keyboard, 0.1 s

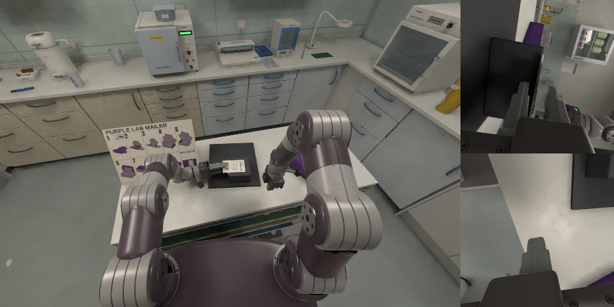R 183 712 382, 0 100 1, -16 -1 99, 0. L -36 740 516, 96 5 27, 5 -100 1, 24. Base. Camera 829, 0 77 63, 100 0 0

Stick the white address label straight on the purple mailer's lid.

L> f1 w1 x24
